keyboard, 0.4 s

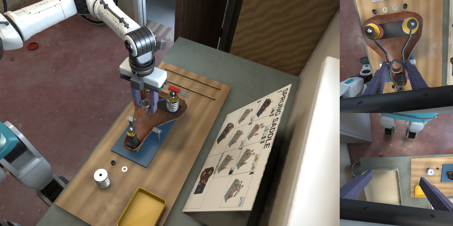R -385 481 163, 0 100 0, 61 0 79, 128. L -63 700 532, 0 100 0, 89 0 -45, 47. Base. Camera 870, 2 81 58, 100 -2 0

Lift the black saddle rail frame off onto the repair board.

L> r6 w1 x12
